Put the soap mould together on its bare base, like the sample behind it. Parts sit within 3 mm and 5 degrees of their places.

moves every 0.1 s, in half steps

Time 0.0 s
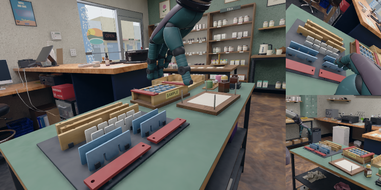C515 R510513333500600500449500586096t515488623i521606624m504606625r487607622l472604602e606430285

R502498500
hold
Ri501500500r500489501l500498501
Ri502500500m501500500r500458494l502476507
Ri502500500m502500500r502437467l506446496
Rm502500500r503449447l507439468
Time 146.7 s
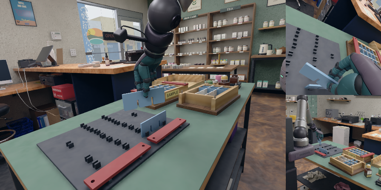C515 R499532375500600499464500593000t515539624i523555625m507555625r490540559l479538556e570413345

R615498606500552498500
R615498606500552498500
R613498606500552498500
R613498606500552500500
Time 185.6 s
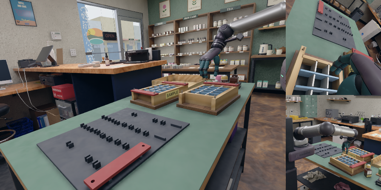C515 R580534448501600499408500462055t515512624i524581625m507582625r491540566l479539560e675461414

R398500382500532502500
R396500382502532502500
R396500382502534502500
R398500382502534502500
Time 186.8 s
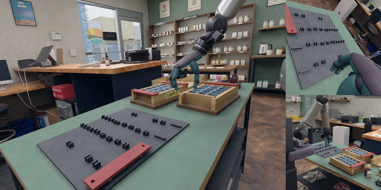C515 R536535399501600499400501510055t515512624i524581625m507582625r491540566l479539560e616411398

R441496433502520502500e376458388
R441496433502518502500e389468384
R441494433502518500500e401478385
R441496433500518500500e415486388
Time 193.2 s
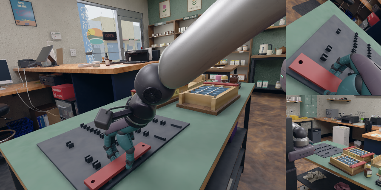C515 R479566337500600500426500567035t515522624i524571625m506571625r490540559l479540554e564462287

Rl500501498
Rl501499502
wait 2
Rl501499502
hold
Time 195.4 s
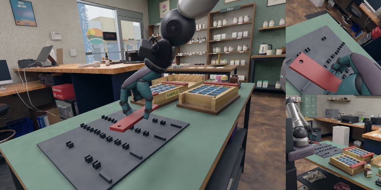C515 R493541354501600500412501548035t515522624i524571625m506571625r491541558l480538556e570423313

R567494575500464500500
R564492572500464500500
R562494572500466502500
R562494572500466502500
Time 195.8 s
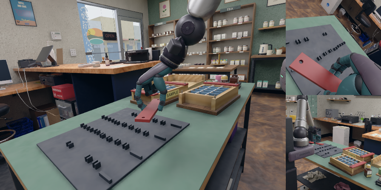C515 R503540365501600501405501530035t515522624i524571625m506571625r491541558l480538556e571412345

R562494572500466502500
R562494572500466502500
R562496572498468502500
R562496572498468500500
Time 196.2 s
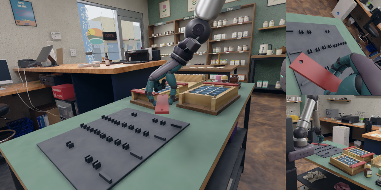C515 R513540376500600500401500512035t515522624i524571625m506571625r491541558l480538556e579410371

R562498572498468500500
R563498574500468500500
R563498574500468502500
R563496576500468502500
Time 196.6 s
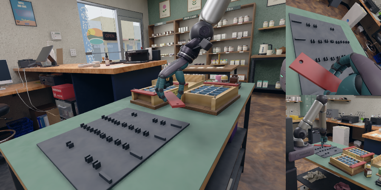C515 R522540387501600500400501493035t515522624i524571625m506571625r491541558l480538556e594413394

R566496581500468502500
R570496588500466502500e677598639
R575494593500462502500e690618621
R584494601500458502500e697638600
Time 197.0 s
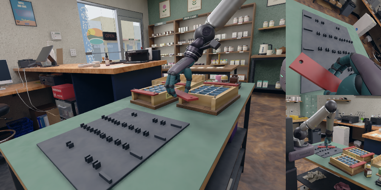C515 R533540400501600500403501474035t515522624i524571625m506571625r491541558l480538556e619426416

R588494606500454502500
R593496612500450502500
R597498613500450500500
R595500612500450500500
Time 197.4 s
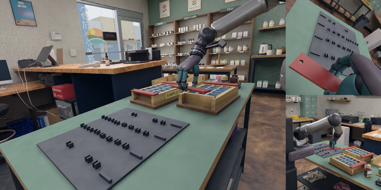C515 R548540418500600501414500450035t515522624i524571625m506571625r491541558l480538556e647449426

R591506603500452500500
R575522583500460500500
R554532560500470498500
R532530532
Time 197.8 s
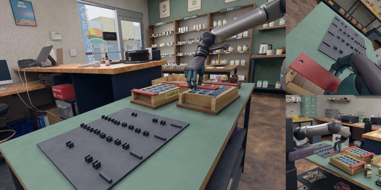C515 R559543431499600500426500433035t515522624i524571625m506571625r491541558l480538556e656461427

R513518513500492498500
hold
R502500498
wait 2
R500498498
hold
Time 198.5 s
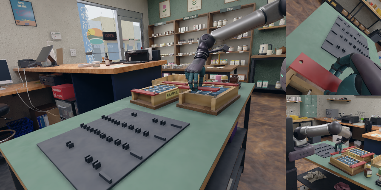C515 R560545432500600500427500431035t515522624i524571625m506571625r491541558l480538556e656463427

R499498496
hold
hold
hold
R499504494501500504500
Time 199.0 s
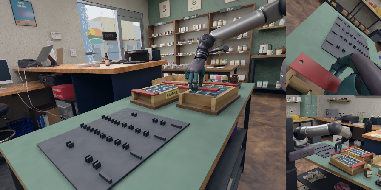C515 R560545432500600500427500431035t515522624i524571625m506571625r491541558l480538556e656463427

R500510492501500506500
R502518492501500506500
R501524496
R501528496e503526505
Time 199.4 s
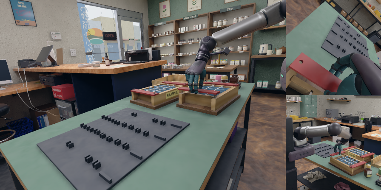C515 R560548431497600501427498431035t515522624i524571625m506571625r491541558l480538556e657465427

R500528498
R500520498
hold
hold
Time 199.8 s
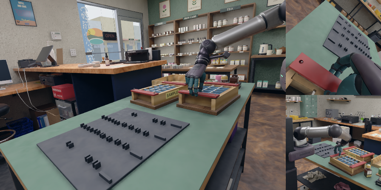C515 R560551431497600501428498431035t515522624i524571625m506571625r491541558l480538556e657468428

hold
R500500498t501515497i499492499m500492498l500499501
Rt500505499i500497499m500497499
Rt500499500i500501500m500501500l500501500
Rt500497500i500503500m500503500l500501499
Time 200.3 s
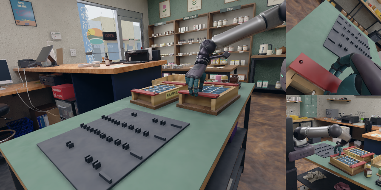C515 R560551431497600501428498431038t515520624i524573625m506573626r491541558l479538556e657468428

Rt500495500i500505500m500505500
Rt500491500i500509500m500510500r500500503l500500502
Rt500492500i500507500m500507500r500500504
Rt500496500r500499503
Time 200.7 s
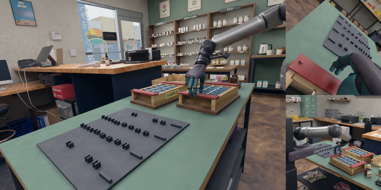C515 R560551431497600501428498431055t515512624i524581625m506581626r491541561l479538558e657468428

Rr500500502l500501501
Rt500501500r499500502l500501501
hold
Rr500500502l500500501
Rr500500502
Rr500500502
R500496498r500500502
R500480498l501500500
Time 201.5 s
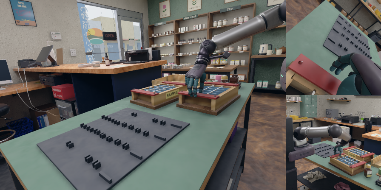C515 R560551431497600501428498431054t515512624i524581625m506581626r490540565l478539559e657468428

R500460498
R501428496
R501402496
R503378497
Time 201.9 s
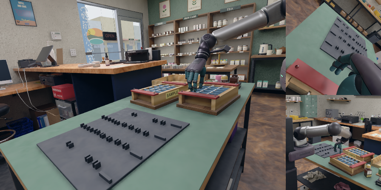C515 R560542432497600501427498431054t515512624i524581625m506581626r490540566l479539559e658463426

R503370497e511438472
R501378496e510446474
R501398496
R500432498
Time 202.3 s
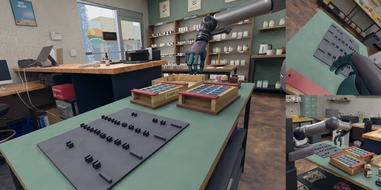C515 R560523431497600501428498431054t515512624i524581625m506581626r490540566l479539559e660453422

hold
hold
hold
hold
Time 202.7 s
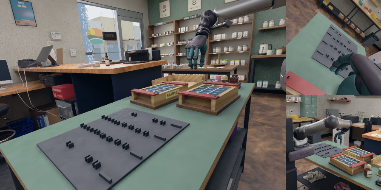C515 R560518431497600501427498431054t515512624i524581625m506581626r490540566l479539559e660452421

hold
hold
hold
hold
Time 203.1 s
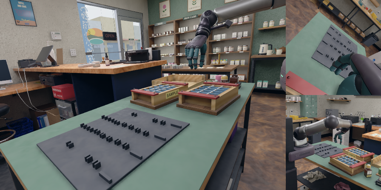C515 R560519431497600501428498431054t515512624i524581625m506581626r490540566l479539559e660452421

hold
hold
hold
hold
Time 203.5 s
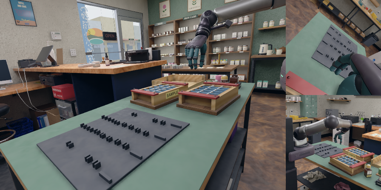C515 R560519432497600501428498431054t515512624i524581625m506581626r490540566l479539559e660452421

done
